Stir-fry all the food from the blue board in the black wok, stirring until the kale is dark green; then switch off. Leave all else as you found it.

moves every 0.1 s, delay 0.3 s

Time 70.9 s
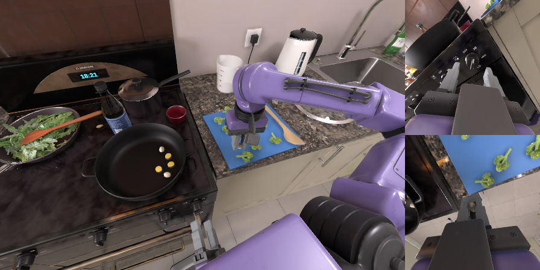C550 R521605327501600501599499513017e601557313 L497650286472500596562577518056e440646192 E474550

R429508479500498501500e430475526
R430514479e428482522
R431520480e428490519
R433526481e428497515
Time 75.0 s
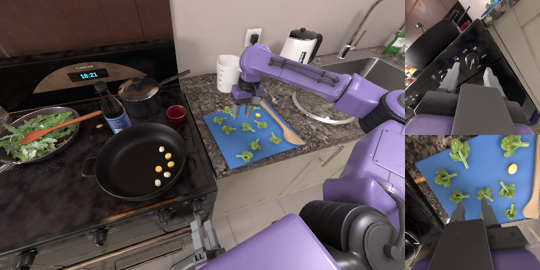C550 R540617373499600500597501523039e601566315 L497650286472500596562577518056e440646192 E474550

R533512527
R521508517
hold
hold
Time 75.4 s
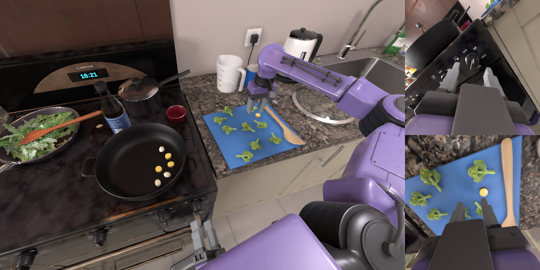C550 R555622385500600499597501524039e601567315 L497650286472500596562577518056e440646191 E474550

hold
hold
R501509498500495500500
R501517496500490500500
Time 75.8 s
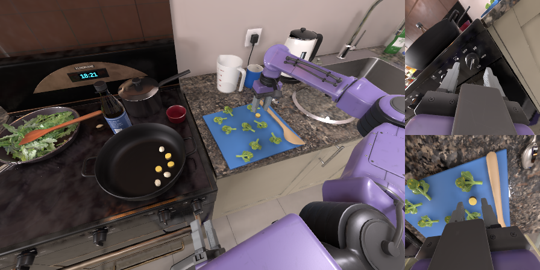C550 R559623389500600500597500524039e601567316 L497650286472500596562577518056e440646192 E474550

R501524496500488500500
R500523497500490500500
R500517499500493500500
hold
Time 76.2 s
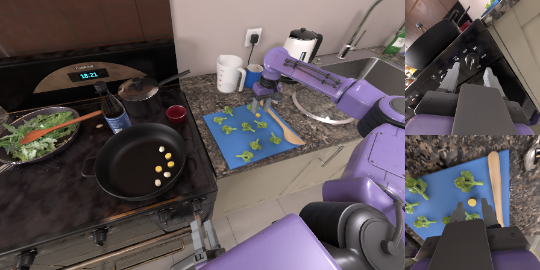C550 R559627388500600500595500531039e601568315 L497650286472500596562577518056e440646192 E474550

hold
R500501499500500500497
R500500499500500500496
hold
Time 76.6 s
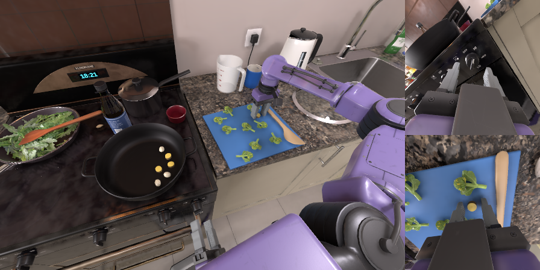C550 R559631388500600500593500536039e601569315 L497650286472500596562577518056e440646192 E474550

R499500500500500500497
hold
R499500500500500500497
R500500500
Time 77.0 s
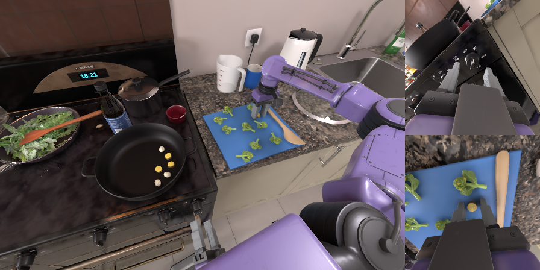C550 R559631388500600500593500536032e601569315 L497650286472500596562577518056e440646192 E474550

R500499500500500500497
hold
R500499500500500500497
hold
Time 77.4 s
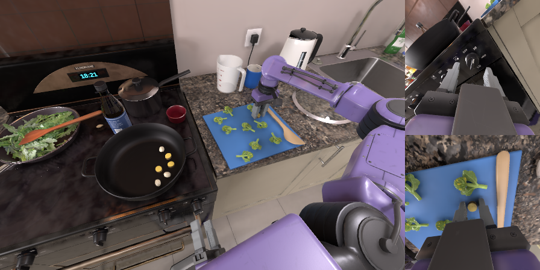C550 R559631388500600500593500536026e601569315 L497650286472500596562577518056e440646192 E474550

R500500500500500500497
hold
R500500500500500500497
hold
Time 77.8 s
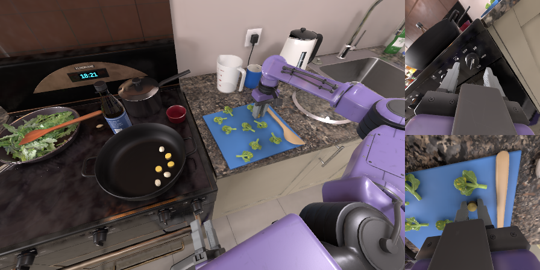C550 R559631388500600500593500536020e601569315 L497650286472500596562577518056e440646192 E474550

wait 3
R496491497500499500500
R490480494500497500500e502500498
R481467489500494500500
R472458484500492500500
R461453478500491500500
R452452473500491500500
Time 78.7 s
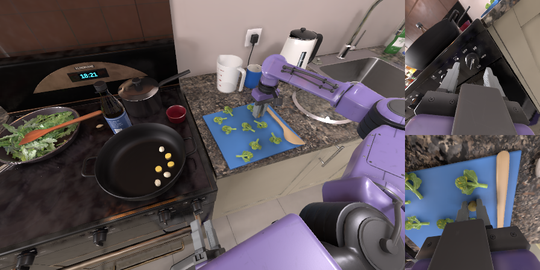C550 R557628387500600500593500538020e601569315 L497650286472500596562577518056e440646191 E474550

R444457469500491500500
R440462466500491500500
R436470464500490500500
R434476462499490500500e477484514
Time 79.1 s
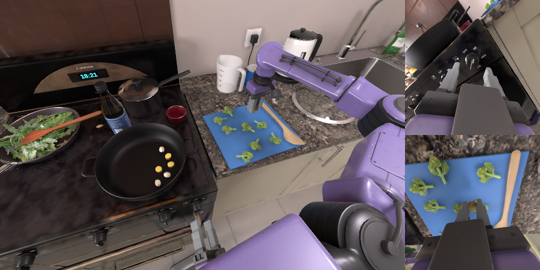C550 R546615381500600500589500546020e600565316 L497650286472500596562577518056e440646192 E474550

R432482461499490500500
R431487461499490500500
R431492460500490500500
R430497460500490500500e461484517
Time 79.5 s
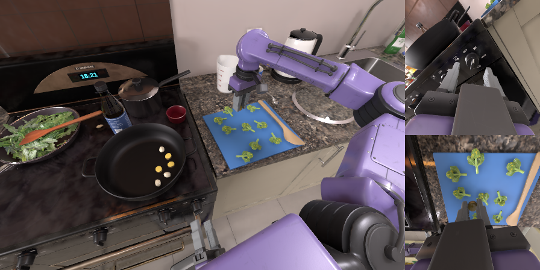C550 R527606370500600501584499554020e593559320 L497650286472500596562577518056e440646192 E474550

R430502460500491501500e457487517
R430506460499491501500e453490517
R431510460499491501500e450492516
R431515461499490501500e446496515
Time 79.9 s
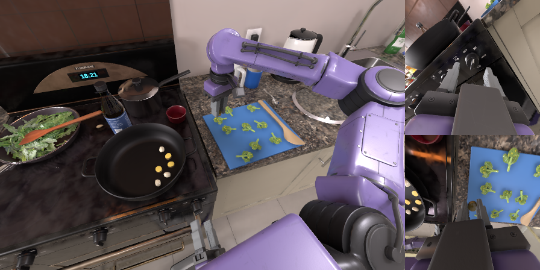C550 R507603358501600501578499563020e582554325 L497650286472500596562577518056e440646192 E474550

R432520461500490501500e444499513
R433526463500490501500e442503511
R436533464500490501500e442509509
R440539467500490501500e443514507
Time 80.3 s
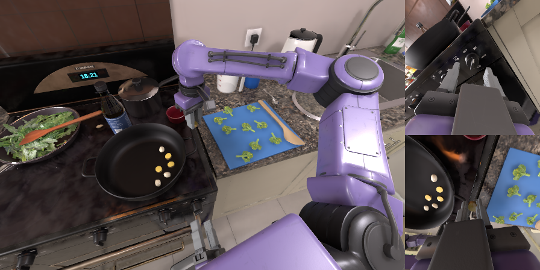C550 R486606347501600500572500570020e566552330 L497650286472500596562577518056e440646192 E474550

R448544471500490501500e450520505
R458546477500491501500e458524504
R471542484500492501500
R481536490500493501511
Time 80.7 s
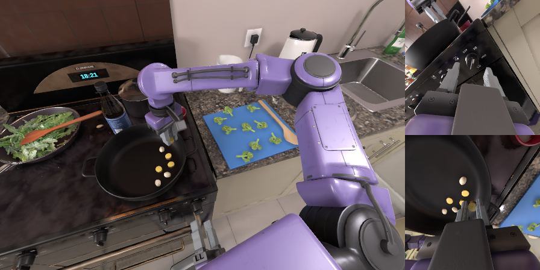C550 R468616336501600500564500577020e549555332 L497650286472500596562577518056e440646192 E474550

R490524495
hold
hold
R500502500
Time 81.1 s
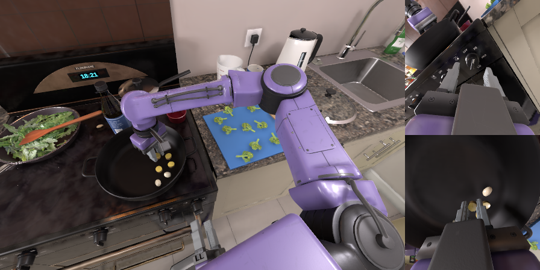C550 R458628331501600500557500582031e541561333 L497650286472500596562577518056e440646192 E474550

hold
hold
R502490500500498500500
R506478500500496500500
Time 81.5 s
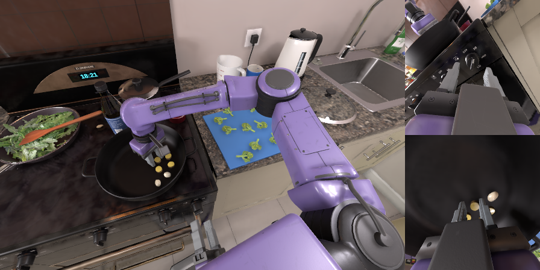C550 R458630330500600500556500583031e541562333 L497650286472500596562577518056e440646192 E474550

R514463501500493500500e517485499
R524454501500491500530e527481498
R538452502500489500500e540482498
R550456502500488500500e551484496
R560464503500487500500e560489494
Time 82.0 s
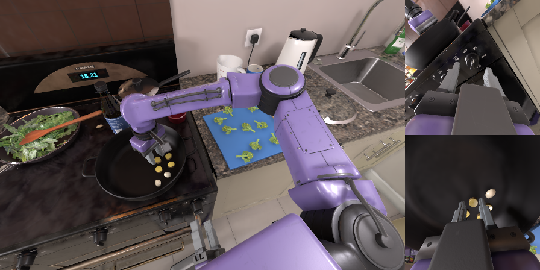C550 R460624330500600500553500585031e545558333 L497650286472500596562577518056e440646192 E474550

R567473503500487499500e566495491
R572482503500487499500e569504488
R574490503500487499500
R575498503500487499500
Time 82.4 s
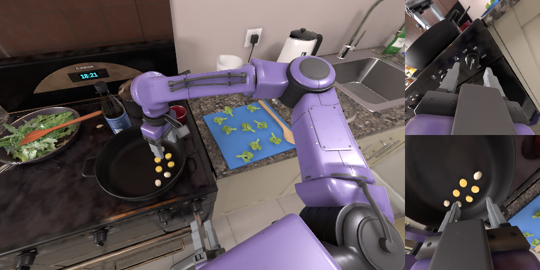C550 R474611331499600500542500591061e561554331 L497650286472500596562577518056e440646192 E474550

R575503503500487499500
R575509503499487499500
R574513503499487499500
R573519503499487499500
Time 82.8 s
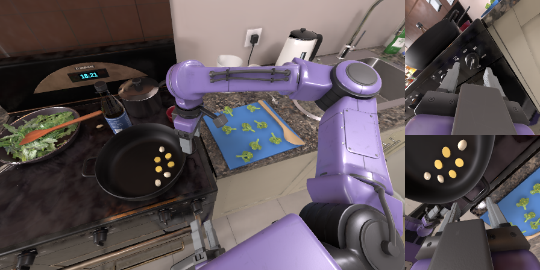C550 R495608333499600501530500596061e582557326 L497650286472500596562577518056e440646192 E474550

R571523503500487499500
R566527502500487499500
R558529502500487499500
R546529501500489499500
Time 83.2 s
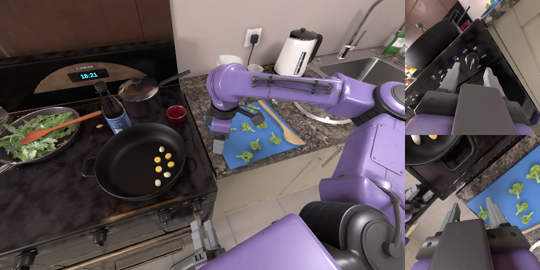C550 R517612334499600500517500599061e602565314 L497650286472500596562577518056e440646192 E474550

R534526501500491499500
R521518501
R511510500
R505504500500498500500
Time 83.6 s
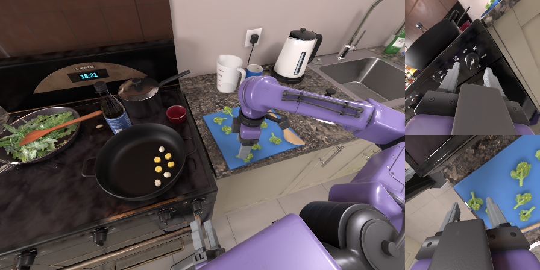C550 R534620335500600500504500600061e613573302 L497650286472500596562577518056e440646192 E474550

hold
hold
hold
hold
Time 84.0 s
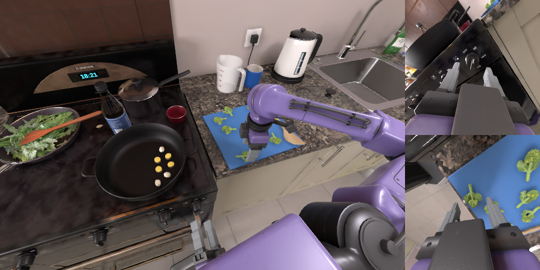C550 R538623335500600500500500600061e614575299 L497650286472500596562577518056e440646192 E474550

R499509500
R499518501
R499524500
R499523501
R500516500
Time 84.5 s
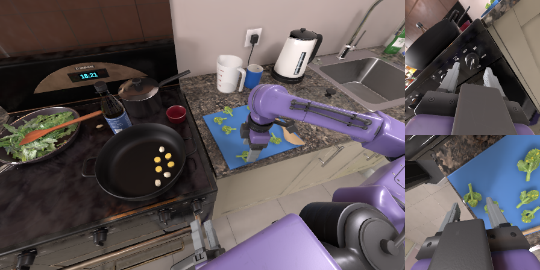C550 R538624335500600500500500600061e614575299 L497650286472500596562577518056e440646192 E474550

R500509500
hold
R500501500500500500497
R500501500500500500496
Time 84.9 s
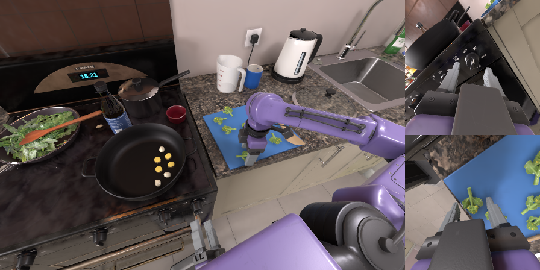C550 R538631335500600500500500600061e614576299 L497650286472500596562577518056e440646192 E474550

R500500500500500500497
hold
R499500500500500500497
hold
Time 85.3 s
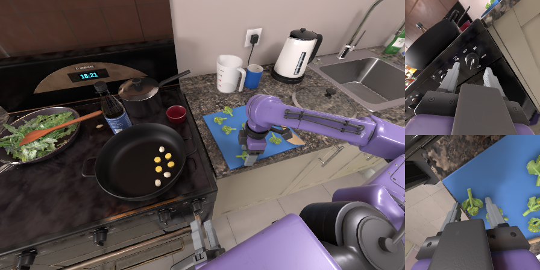C550 R538631335500600500500500600055e614576299 L497650286472500596562577518056e440646192 E474550

R499500500500500500497
hold
R500500499500500500497
hold
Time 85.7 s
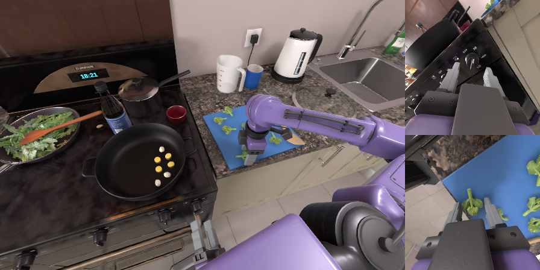C550 R538631335500600500499500600049e614576300 L497650286472500596562577518056e440646192 E474550

R500500500500500500497
R500500500
hold
hold
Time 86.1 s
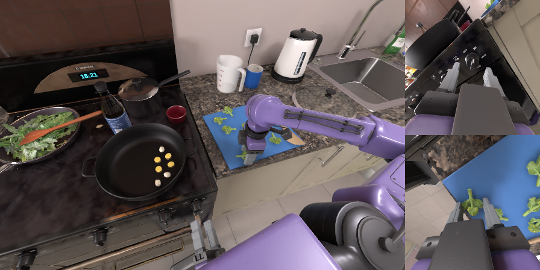C550 R538631335500600500499500600045e614576299 L497650286472500596562577518056e440646192 E474550

R496490499
R490480498
R479466495
R469458493
R458456490e472479536
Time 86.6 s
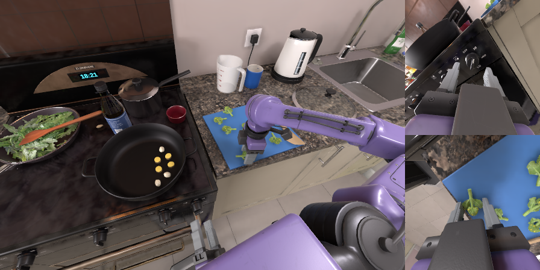C550 R538630335500600500500500600044e614575300 L497650286472500596562577518056e440646192 E474550

R450457489e463475541
R443463487e457473543
R438470486499501500500e449471543
R434477485e443471541
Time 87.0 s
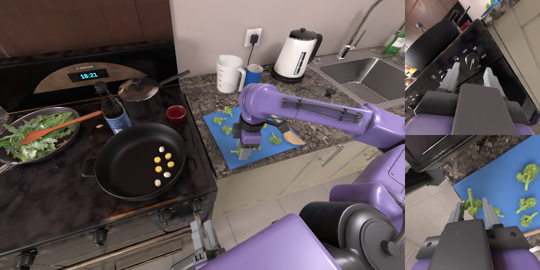C550 R529619333500600500500500600044e607570309 L497650286472500596562577518056e440646192 E474550

R431483484e439471537
R430489484e435476533
R429495484
R429502484
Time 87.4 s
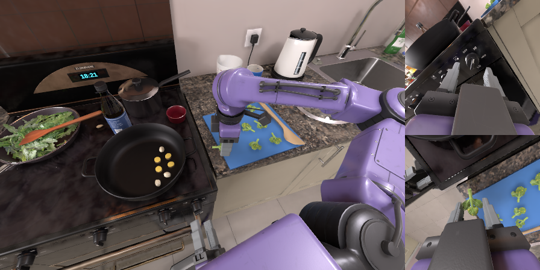C550 R511610329500600500500500600044e591561322 L497650286472500596562577518056e440646192 E474550

R430507484e430490519
R431514484e430496515
R432519485e431502511
R435527486e433508507
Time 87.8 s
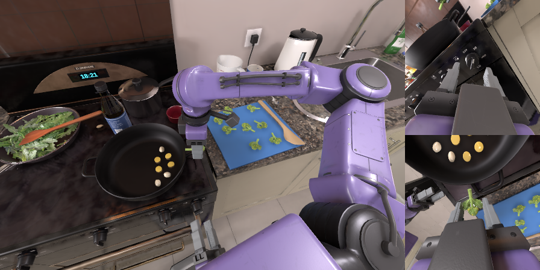C550 R490608324501600500500500600044e571555330 L497650286472500596562577518056e440646192 E474550

R439534487501501501500e437514504
R447541489e445520502
R456544491e454524501
R469542494
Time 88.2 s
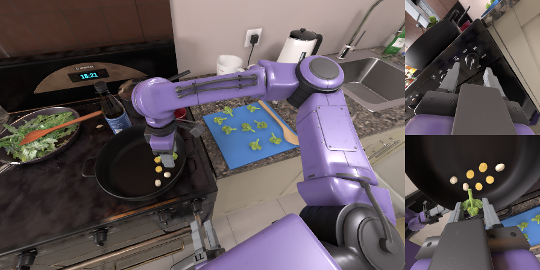C550 R470613319501600499500501600044e550556333 L497650286472500596562577518056e440646192 E474550

R480537496500500501511
R490526499
hold
hold
